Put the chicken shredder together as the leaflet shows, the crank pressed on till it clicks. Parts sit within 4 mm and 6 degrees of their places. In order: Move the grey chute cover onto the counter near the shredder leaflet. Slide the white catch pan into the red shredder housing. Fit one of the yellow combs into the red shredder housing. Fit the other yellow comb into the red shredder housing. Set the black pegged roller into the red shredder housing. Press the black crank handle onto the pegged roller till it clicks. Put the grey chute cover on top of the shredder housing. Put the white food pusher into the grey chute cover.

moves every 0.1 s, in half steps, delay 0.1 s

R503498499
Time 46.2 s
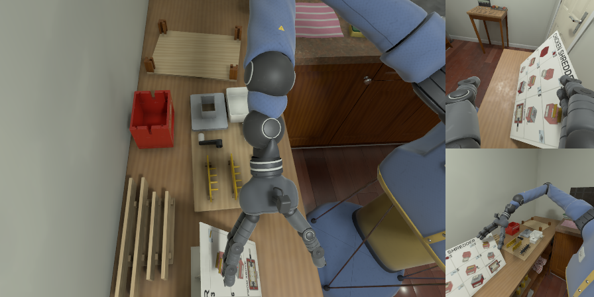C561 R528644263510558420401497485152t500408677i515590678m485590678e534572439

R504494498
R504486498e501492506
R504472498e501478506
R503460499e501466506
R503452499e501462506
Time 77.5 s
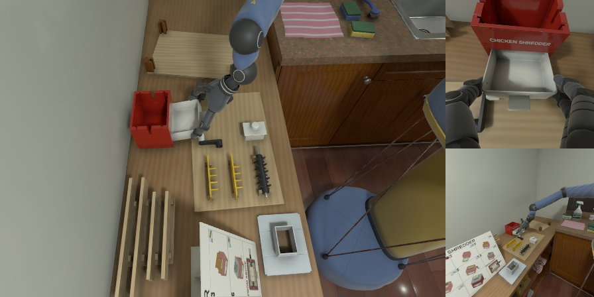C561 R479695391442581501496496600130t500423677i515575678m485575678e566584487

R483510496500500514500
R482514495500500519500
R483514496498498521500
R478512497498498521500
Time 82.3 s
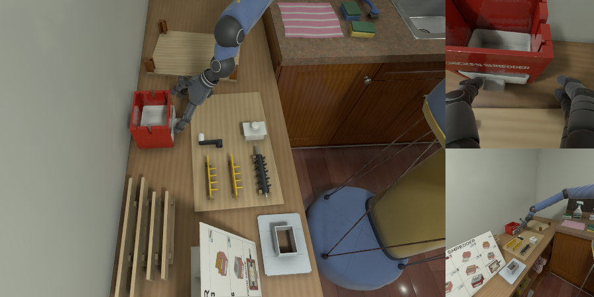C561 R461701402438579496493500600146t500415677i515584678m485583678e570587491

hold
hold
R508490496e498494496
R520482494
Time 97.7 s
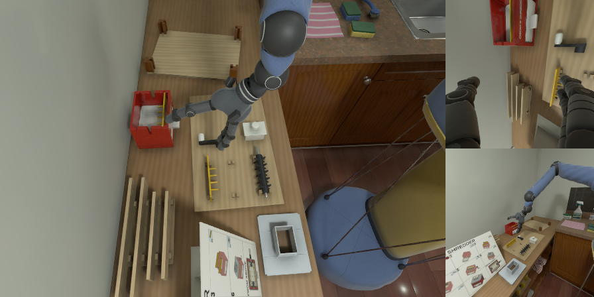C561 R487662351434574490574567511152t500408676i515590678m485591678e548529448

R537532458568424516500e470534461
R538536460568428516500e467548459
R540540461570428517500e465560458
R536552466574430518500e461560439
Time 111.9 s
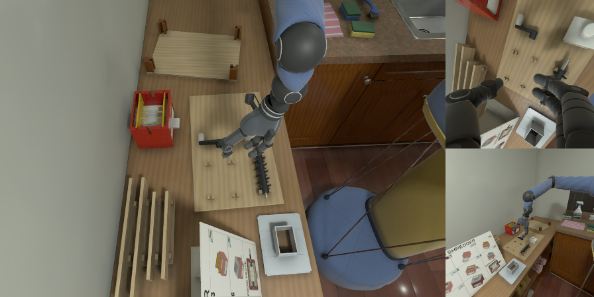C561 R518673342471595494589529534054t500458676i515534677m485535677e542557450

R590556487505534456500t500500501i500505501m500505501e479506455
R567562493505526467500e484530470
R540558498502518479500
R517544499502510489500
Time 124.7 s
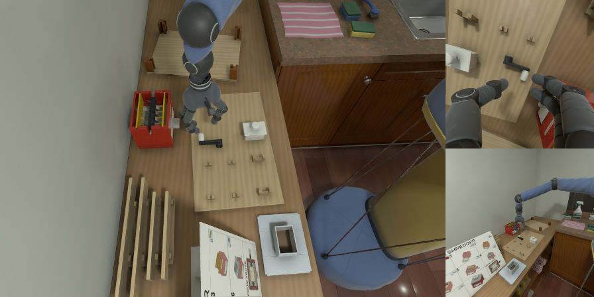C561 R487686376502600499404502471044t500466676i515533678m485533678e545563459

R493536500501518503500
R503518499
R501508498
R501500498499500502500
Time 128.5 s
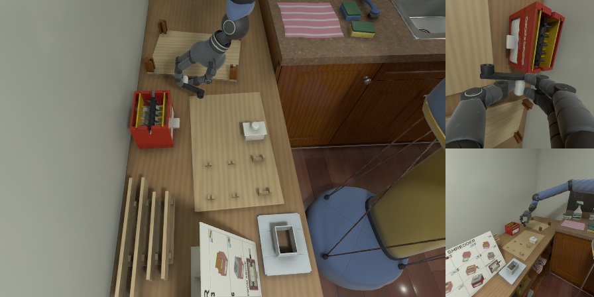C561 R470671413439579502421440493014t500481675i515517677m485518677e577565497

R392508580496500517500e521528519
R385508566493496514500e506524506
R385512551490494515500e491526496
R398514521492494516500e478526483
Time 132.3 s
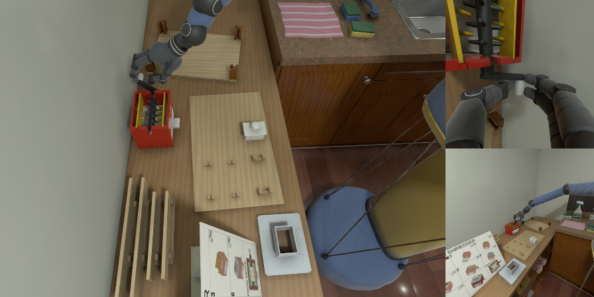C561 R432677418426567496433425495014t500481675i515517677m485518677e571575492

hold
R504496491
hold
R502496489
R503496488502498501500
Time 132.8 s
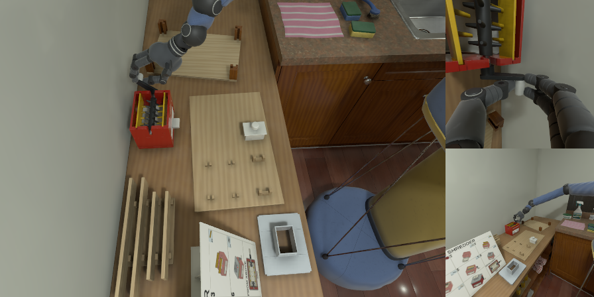C561 R432676418426567496434425495014t500481675i515517677m485518677e571575492

hold
R506496487502500501500
hold
R503496488
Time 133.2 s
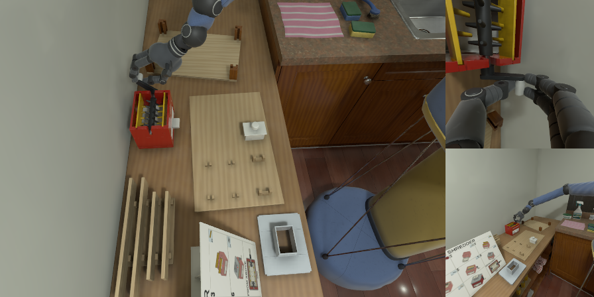C561 R432676418425566497434425494014t500481675i515517677m485518678e570575492

R502496497500500500500
hold
hold
R503496495
hold
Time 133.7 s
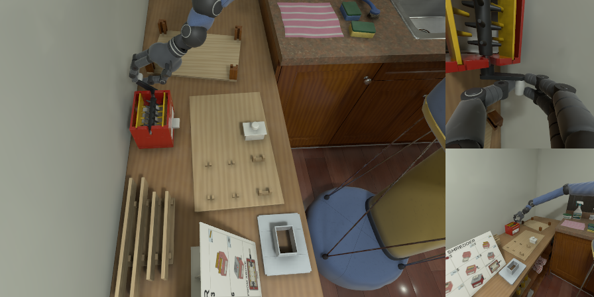C561 R432676418425566497434425494014t500481675i515517677m485518678e570576492

R502496497
R502496501
R501496506
R502496508
hold
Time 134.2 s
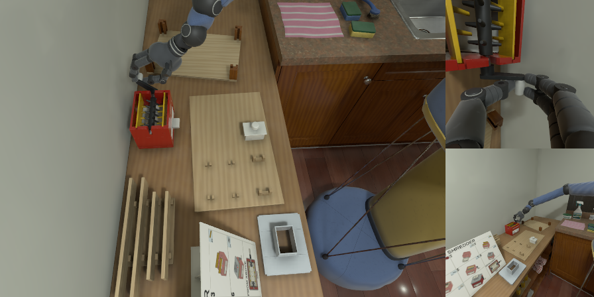C561 R432676419425566497434425494014t500481675i515517677m485518677e571576492

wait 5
R503494499t500518493i500485495m500485494
R505492496t500504499i500496499m500496499
R507492497t500499500i500501500m500501500
R508490498t500498500i500502500m500502500
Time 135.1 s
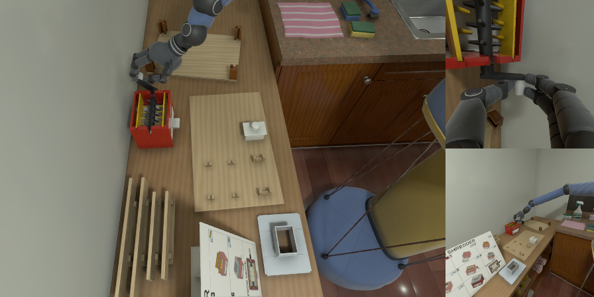C561 R432676419425566497434425495016t500480676i515518678m485518678e571576493

R515484503t500498499i500504500m500504500
R523474505t500496499i500507500m500507500
R533464508t500492500i500509500m500508500
R537460510t500494501m500507500e526484522
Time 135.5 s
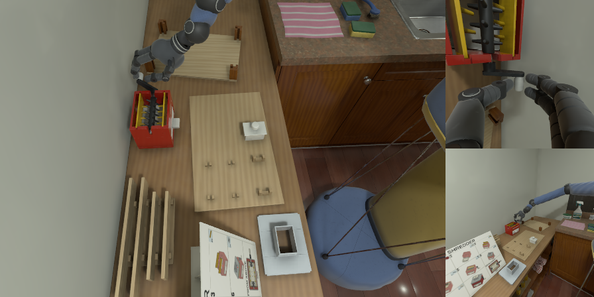C561 R435673420425566497434425494023t500476675i515522678m485522678e573575495

R533464508
R526470505
R515482503
hold
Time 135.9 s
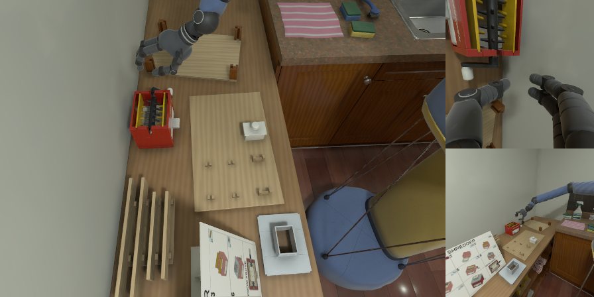C561 R441667422425566497434425494036t500470676i515528678m485529678e579572499

hold
Rt500499500
hold
hold
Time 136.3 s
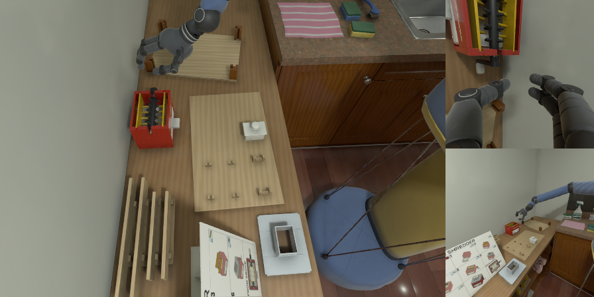C561 R441666422425566497434425494036t500470676i515528678m485529678e579572500

hold
hold
hold
hold
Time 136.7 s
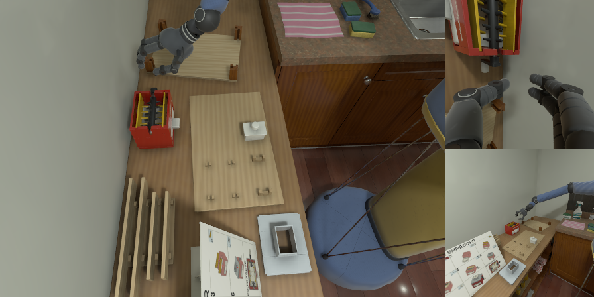C561 R442666422425566497434425494037t500469676i515528678m485529678e579572500

hold
hold
hold
hold
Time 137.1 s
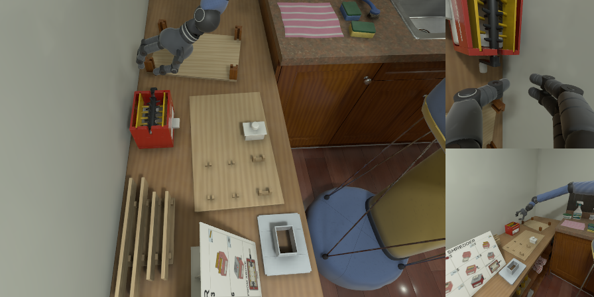C561 R441666422425566497434425494037t500469676i515528678m485529678e579572500

hold
hold
R515484503502496501500t500491500i500509500m500509500
R529470503509492501500t500483500i500518500m500517500
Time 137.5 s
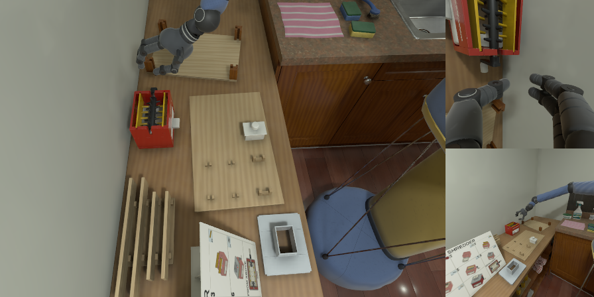C561 R441666422425566497434425494037t500469676i515528678m485529678e579572500

R551458488525476502500t500477500i500524500m500524500
R566454462542458501500t500475500i500526500m500526500e520472513
R563468436558444502500e498466496
R552484417569438505500e474472478
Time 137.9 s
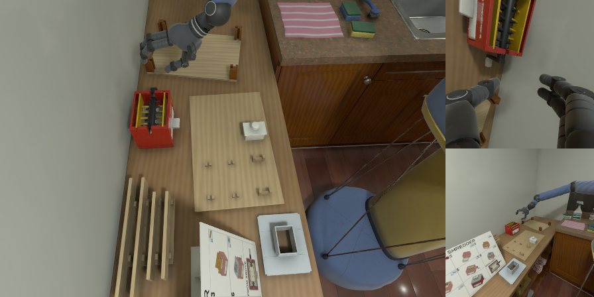C561 R451660419425566496438427471085t500446677i515552678m485553678e585568503

R542502408573434505500e458478465
R535506410572432507500e458474463
R533506414572432507500e457472460
R533504417572432507500e456472457
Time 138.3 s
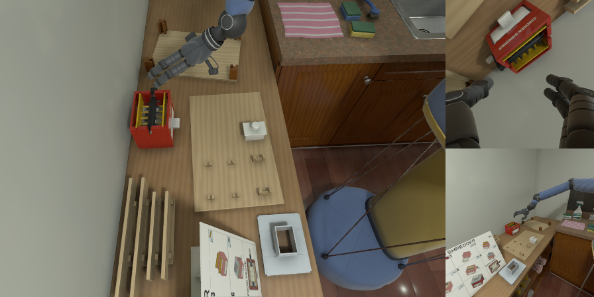C561 R460659402424565494468455417103t500436677i515562678m485562678e578562497

R532506415572434507500e452472449
R531510413571434508500e449472443
R532512408568436509500e450494445
R533512407566438510500e447500442
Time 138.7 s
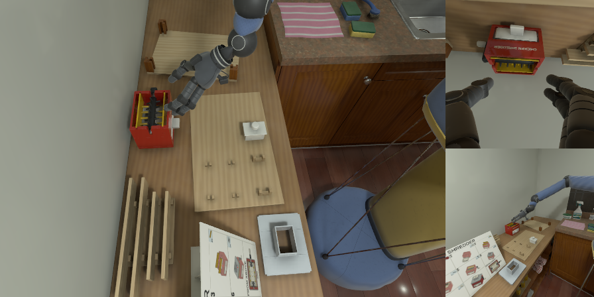C561 R466661385424565491515504401103t500436677i515562678m485562678e567555486

R533510414557448509500e453504445
R529508426543460507500e460516455
R525506444528474504500e474522471
R516502461518484502500
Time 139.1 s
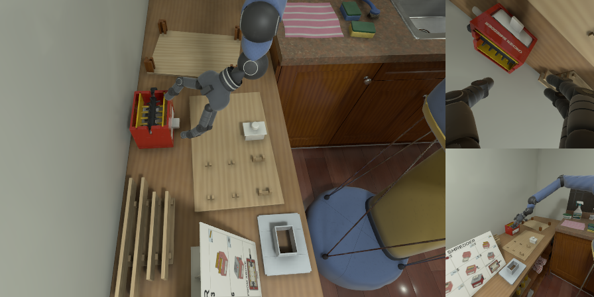C561 R472664367424564489548544424103t500436677i515562678m485562678e557556475

R509500479
hold
R504496498
R504496498
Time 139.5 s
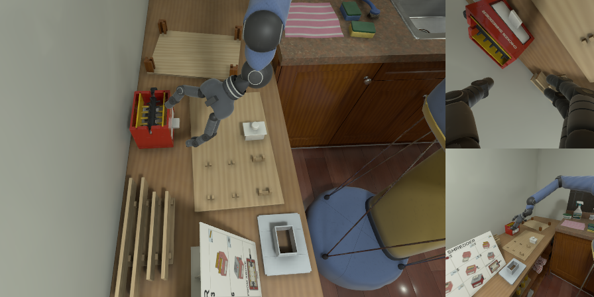C561 R474665362424565489553550431103t500436677i515562678m485562678e554556471

hold
hold
B496501501
B486503503
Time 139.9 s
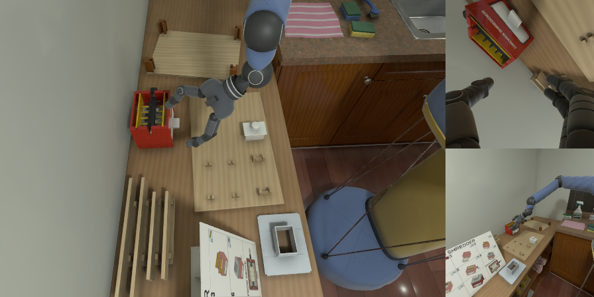C561 R474665362425565489553550431103t500436677i515562678m485562678e554556471

B472505506
B458508509
B448510512
B443511513
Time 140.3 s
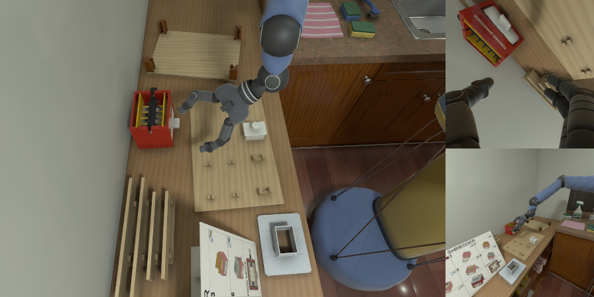C561 R487665357425565487554549432103t500436677i515562678m485562678e563556468

B442511513
B447510512
B456508510
B469506507
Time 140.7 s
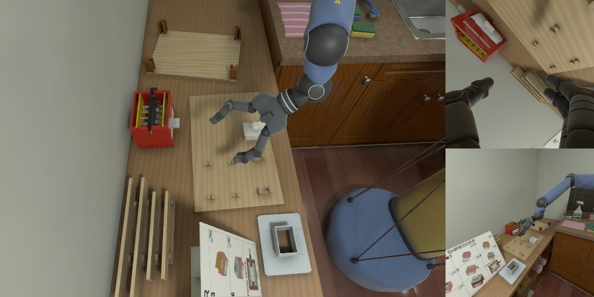C561 R510664348425564484556550434103t500436677i515562678m485562678e581556461

B484504503
hold
hold
hold
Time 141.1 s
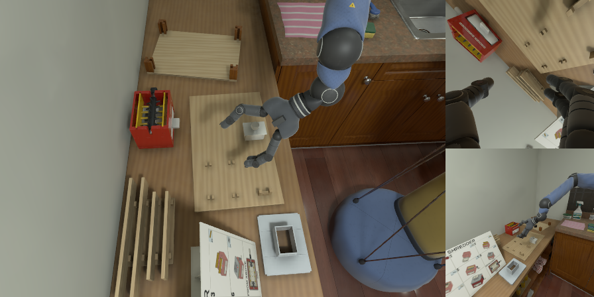C561 R515665345425565484557549435103t500436677i515562678m485562678e588557459

hold
hold
hold
hold
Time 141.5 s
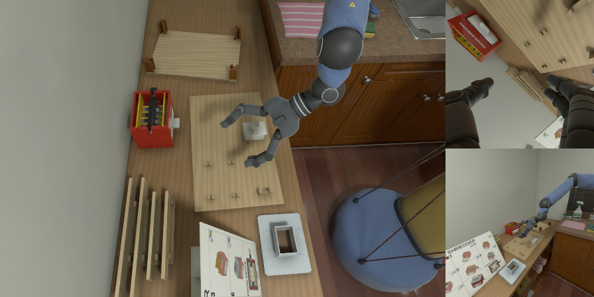C561 R515664346425565484557550435103t500436677i515562678m485562678e588556460

hold
R514500483507494500500
R530502465518486502500
R546508437533470505500e466480432
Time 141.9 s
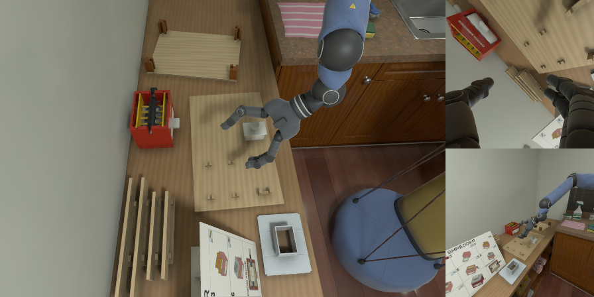C561 R517665343426565483559552438103t500436677i515562678m485562678e587556458

R557516418548454507500e458474408
R565520409557438511500e461476407
R567520410561428516500e471478421
R564518418561424521500e478476431
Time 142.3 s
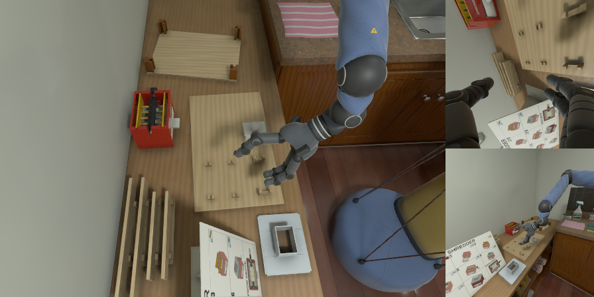C561 R528669327428566480569570484104t500436677i515562678m485562678e579551441

R563518422561422521500e480482432
R564518420567428518500e473526432
R560518420573434517500e465576426
R554520428569446512500e464594416
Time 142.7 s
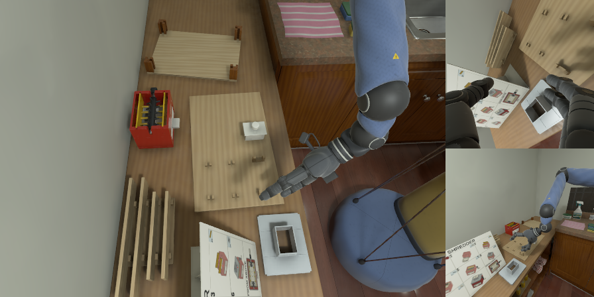C561 R541673310431568473549570552104t500436677i515562678m485562678e574549424

R547518435562456507500e470558392
R547518440559462505500
R550522439559462505500
R552528439559462501500
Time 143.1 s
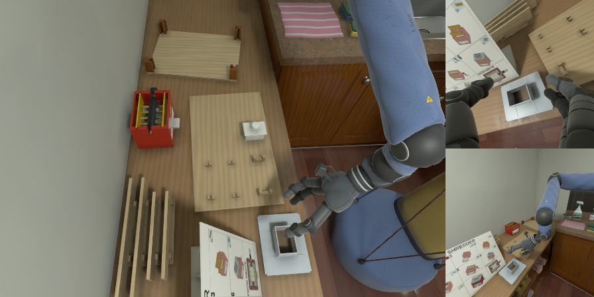C561 R551678297435574483521539589104t500436677i515562678m485562678e568559401

R542542444555464500500e507482344
R521556457546468499500e515480361
R501554472532478499500e510498416
R492538487516490498500e502516468
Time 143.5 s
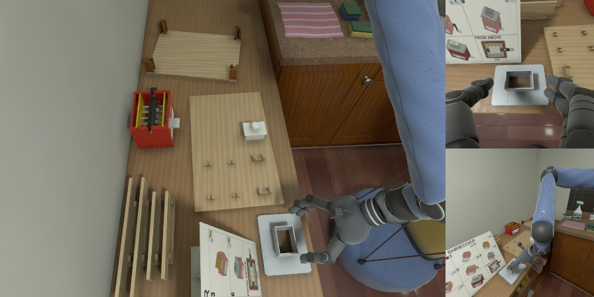C561 R557689287437578494496504600104t500436677i515562678m485562678e569555369

R491522499506496499500
R496510502
hold
hold
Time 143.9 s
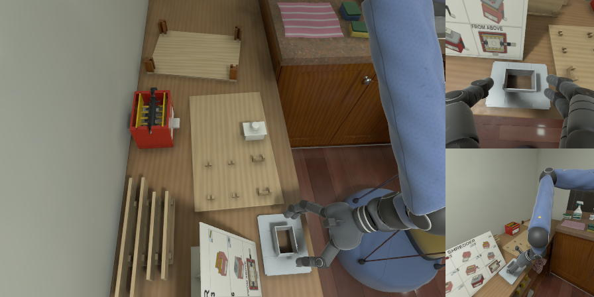C561 R556693287438578496493500600104t500436677i515562678m485562678e569557364

hold
R502498497
R501498498
hold
Rt500503500i500499500m500499500
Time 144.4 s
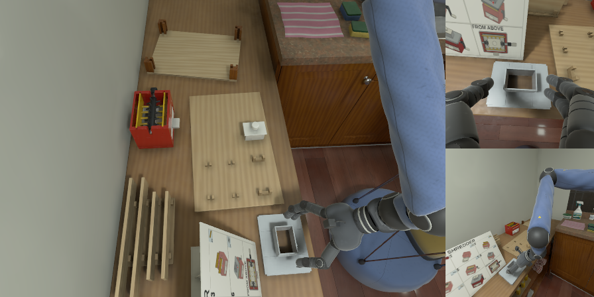C561 R556693286438578496493500600104t500436677i515562678m485562678e569557364

R500500500t500507500i500494500m500495500
R497506501
R494514501t500503500i500494500m500495500
R490520501i500495500m500495500
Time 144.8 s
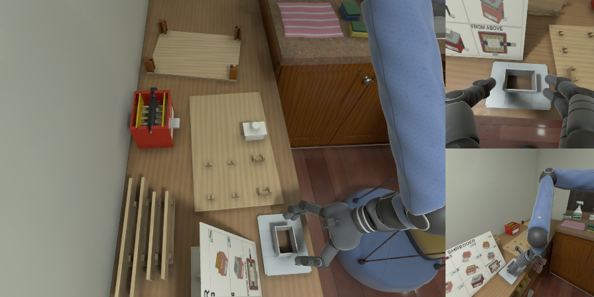C561 R555694287438578496493500600093t500442677i515557678m485558678e569559365

R488524500i500495500m500495500
R489526498t500502500i500495500m500495500
R489522498t500503500i500495500m500495500
R492516497t500504500i500495500m500495500
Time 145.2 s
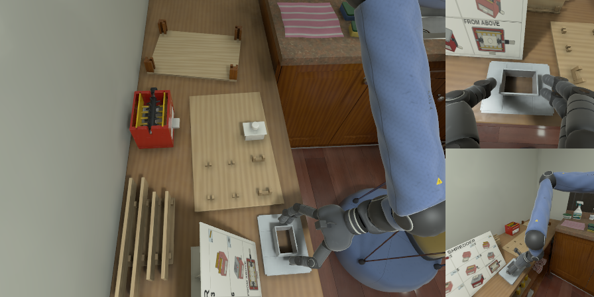C561 R552699287438578496493500600088t500442677i515552678m485553678e568562365

R497510498t500505500i500495500m500495500
R499506497498500499500t500505500i500495500m500495500
Rt500505500i500500501m500495500
Rt500505500i500501500m500495500
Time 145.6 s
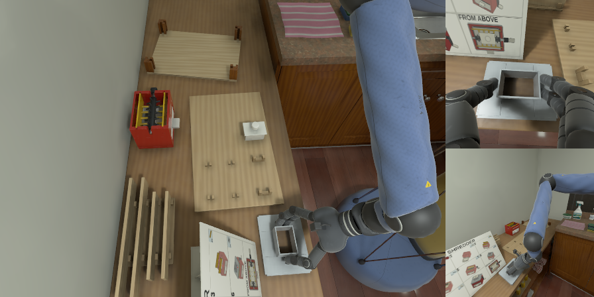C561 R551702287438579496493500600077t500448677i515547678m485548678e568564366

R503498499t500506500i500495500
Rt500518497i500485498m500486498
Rt500530494i500476496m500477496
Rt500533492i500475495m500475495
Rt500534492i500473495m500473495
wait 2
R503478499
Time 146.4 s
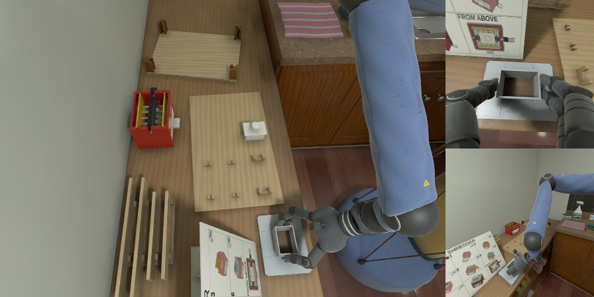C561 R551702287439579495493501600072t500451676i515545678m485545678e568565366

R502454501
R501420513499498502500e503438535
R499400531496496502500
R483402558492494504500
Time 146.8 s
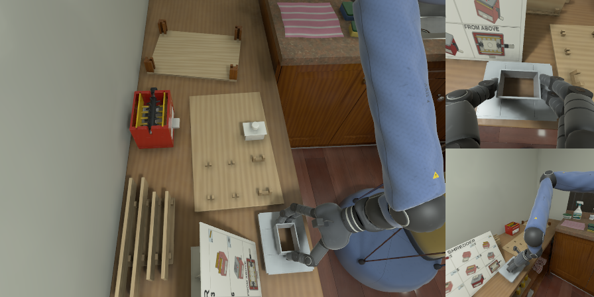C561 R551694288438579495493501600071t500451676i515545678m485545678e568558369

R468420582489494505500
R453440593491494506500e513454659
R444452592490492508500e523458659
R439460589491492511500
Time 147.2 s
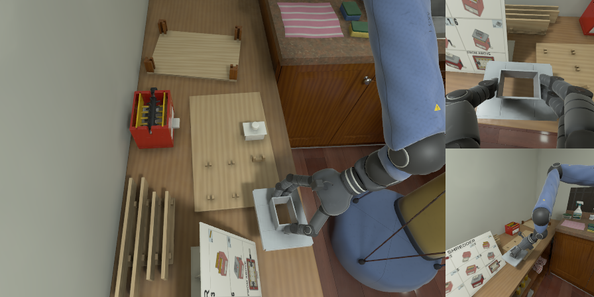C561 R543676305435575486487507599071t500451676i515545678m485545678e571542403

R432464599492494512500
R426468605494498513500e543512672
R420470608496500514500e547512651
R416472603500502512500e546510623
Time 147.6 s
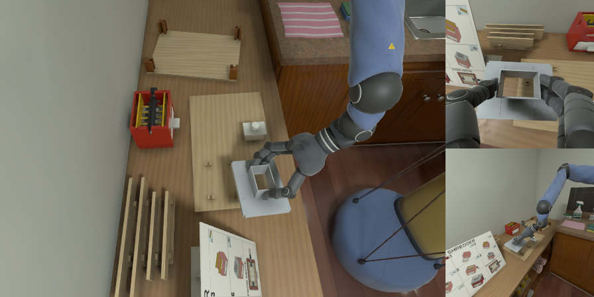C561 R530670323431570481484511598071t500451676i515545678m485545678e577542428

R412474598503504509500e542508600
R410476594506506509500e537526589
R406478589508508505500e534566594
R400480590508510498500e530576585
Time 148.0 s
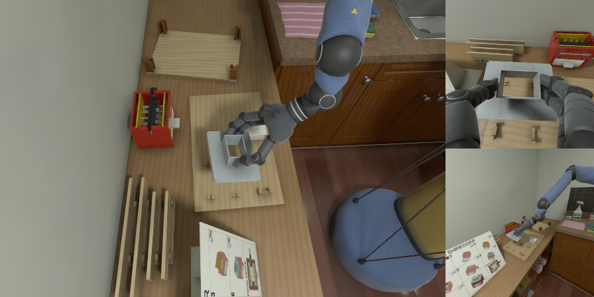C561 R511665344426565484486508599071t500451676i515545678m485545678e585544450

R397482590509508494500e521546552
R395480584507506493500e512508522
R393480576507506490500e504496505
R390482573506504487500e494500491
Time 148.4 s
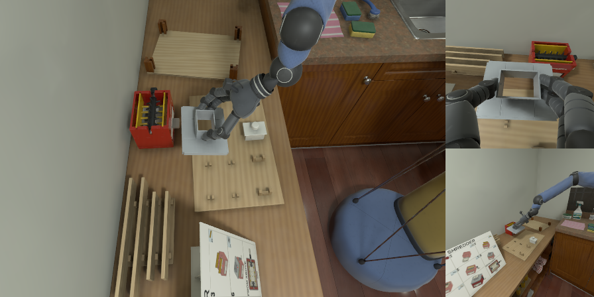C561 R489662364427568492491502600071t500451676i515545678m485545678e590552462

R388486572504502486500e488504482
R386490571503502488500e482508473
R385494566500500488500e477512466
R393502554500500493500
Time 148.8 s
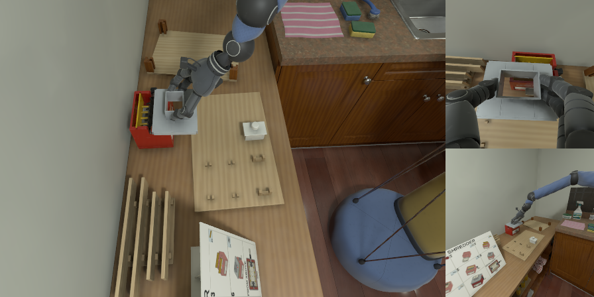C561 R465661379435575496493500600071t500451676i515545678m485545678e588552459

R410512542501500496500
R437520526
R469524511
R494520501
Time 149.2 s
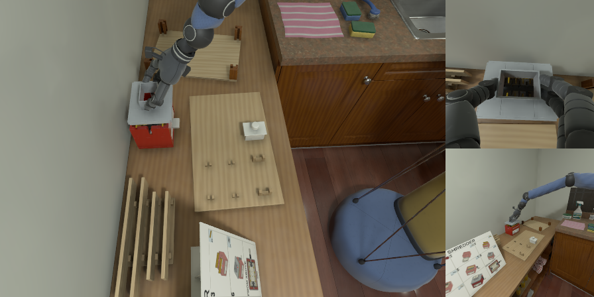C561 R446664389439579495493500600071t500451676i515545678m485545678e583556451

R505510496
R505504496
hold
hold
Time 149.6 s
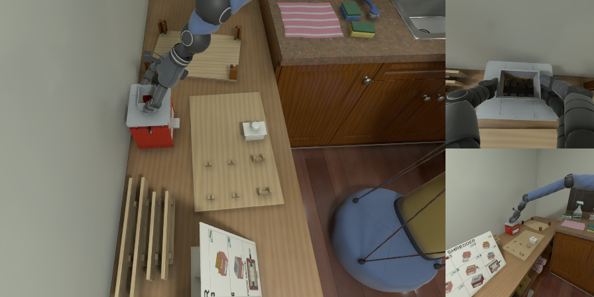C561 R444667390438578496493500600071t500451676i515545678m485545678e583558450

hold
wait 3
R506494499
hold
R503494499
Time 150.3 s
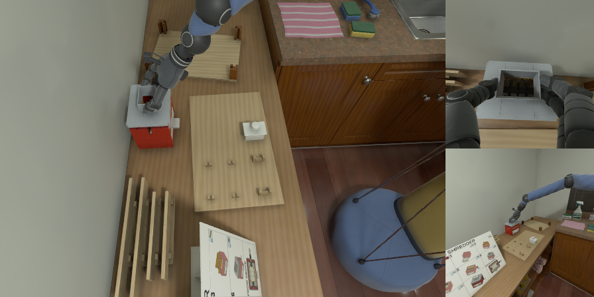C561 R444668389438578496493500600071t500451676i515545678m485545678e583558450

hold
hold
R506504502495502504500
R509512504490502508500
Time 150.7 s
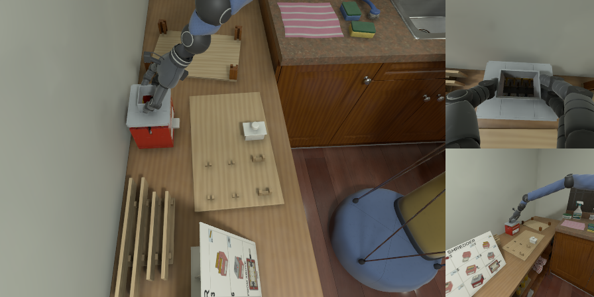C561 R444667389438578495493500600071t500451676i515545678m485545678e583558450

R510516507
R506508502
R502504494
R500500488
